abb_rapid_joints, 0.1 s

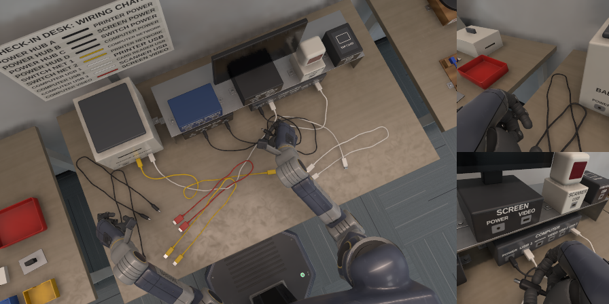R joints 48 19 -64 115 -11 -88 79, 500 -203 868, 37 28 -89, 60 -80 -1, 0, tips 20 38 107, 18 61 108, 6 45 62, -11 42 56, -22 42 51. L joints 2 6 23 120 2 -80 37, 457 331 873, 38 -29 -88, -61 -79 0, 13, tips 17 -27 107, 17 -67 108, 7 -43 74, -10 -40 66, -22 -39 59. Torso joints 538. Base. Camera 302 36 1996, 17 -8 -98, -42 -91 0
T_ROB_R: MoveAbsJ [48.2,18.6,-63.6,114.9,-11.0,-88.0,79.2], vmax, fine, tool0;
T_ROB_R: g_MoveTo 0.0;
T_ROB_R: Set_thumb [20.0,38.4,106.7];
T_ROB_R: Set_index [18.0,60.6,107.9];
T_ROB_R: Set_middle [6.2,44.8,62.5];
T_ROB_R: Set_ring [-10.6,42.3,55.9];
T_ROB_R: Set_little [-22.2,42.0,51.1];
T_ROB_L: MoveAbsJ [2.2,5.6,23.3,120.5,2.0,-80.4,36.5], vmax, fine, tool0;
T_ROB_L: g_MoveTo 13.2;
T_ROB_L: Set_thumb [17.0,-27.0,106.5];
T_ROB_L: Set_index [17.2,-67.1,108.1];
T_ROB_L: Set_middle [6.5,-43.3,74.5];
T_ROB_L: Set_ring [-9.8,-39.9,65.8];
T_ROB_L: Set_little [-21.6,-39.1,59.4];
Set_torso [538.3];
Set_base [0.0,0.0,0.0];

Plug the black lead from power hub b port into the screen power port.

T_ROB_R: MoveAbsJ [33.9,26.6,-59.7,108.6,-17.9,-101.5,100.0], vmax, fine, tool0;
T_ROB_R: Set_thumb [21.9,63.8,86.2];
T_ROB_R: Set_index [24.6,34.5,88.7];
T_ROB_R: Set_middle [6.2,44.8,62.4];
T_ROB_R: Set_ring [-10.8,42.6,55.6];
T_ROB_R: Set_little [-21.8,42.0,51.2];
T_ROB_L: g_MoveTo 13.5;
T_ROB_L: Set_thumb [17.3,-27.2,106.8];
T_ROB_L: Set_index [16.6,-67.6,108.2];
T_ROB_L: Set_middle [6.5,-43.3,74.6];
T_ROB_L: Set_ring [-9.8,-39.9,65.9];
T_ROB_L: Set_little [-21.5,-38.6,59.5];
Set_base [0.2,0.1,0.0];
